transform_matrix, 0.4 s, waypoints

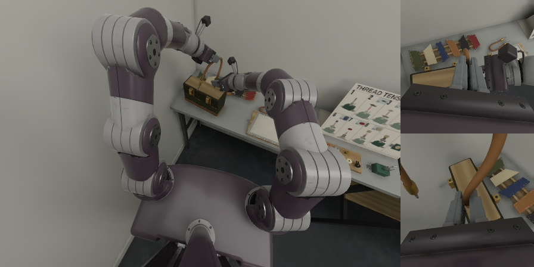R 600 69 250, 46 68 -57, 82 -57 -2, 15. L 601 81 381, 57 -50 -65, -66 -75 0, 8. Base. Camera 6 15 802, 45 10 -89, 22 -98 0
right matrix: 0.336 0.822 0.459 0.600 0.460 -0.569 0.682 0.069 0.822 -0.018 -0.569 0.250; gripper: 0.015
left matrix: 0.491 -0.656 0.572 0.601 -0.423 -0.754 -0.502 0.081 0.761 0.004 -0.648 0.381; gripper: 0.008
base: 0.000 0.000 0.000

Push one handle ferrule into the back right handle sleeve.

right matrix: 0.335 0.836 0.434 0.605 0.510 -0.549 0.663 0.069 0.792 0.000 -0.610 0.306; gripper: 0.000
left matrix: 0.482 -0.580 0.657 0.598 -0.345 -0.815 -0.466 0.130 0.805 -0.002 -0.593 0.360; gripper: 0.000
